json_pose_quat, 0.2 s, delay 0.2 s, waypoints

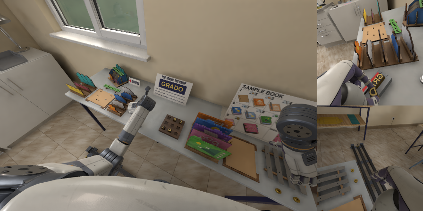R 298 -431 1007, 30 -27 -92, -86 -49 -14, 96, tips 15 -12 123, 21 106 124, 4 106 125, -13 107 122, -28 104 102. L 554 238 834, 34 0 -94, 0 -100 0, 7, tips 15 -31 124, 16 -60 125, 7 -45 63, -10 -42 57, -22 -42 51. Base. Head 10 50. Camera 126 13 1427, 63 11 -77, 17 -99 0
{"right": {"position": [0.298, -0.431, 1.007], "rotation": [0.039, 0.839, -0.504, 0.201], "gripper": 0.096, "thumb": [0.015, -0.012, 0.123], "index": [0.021, 0.106, 0.124], "middle": [0.004, 0.106, 0.125], "ring": [-0.013, 0.107, 0.122], "little": [-0.028, 0.104, 0.102]}, "left": {"position": [0.554, 0.238, 0.834], "rotation": [0.001, -0.985, 0.001, -0.171], "gripper": 0.007, "thumb": [0.015, -0.031, 0.124], "index": [0.016, -0.060, 0.125], "middle": [0.007, -0.045, 0.063], "ring": [-0.010, -0.042, 0.057], "little": [-0.022, -0.042, 0.051]}, "base": [0.000, 0.000, 0.000], "head": [0.166, 0.874]}

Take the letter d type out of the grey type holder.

{"left": {"position": [0.565, 0.225, 0.834], "rotation": [-0.025, -0.973, 0.149, -0.173], "gripper": 0.000, "thumb": [0.017, -0.046, 0.120], "index": [0.018, -0.046, 0.120], "middle": [0.007, -0.045, 0.062], "ring": [-0.010, -0.041, 0.057], "little": [-0.021, -0.042, 0.051]}, "base": [0.000, 0.000, -0.001], "head": [0.164, 0.875]}
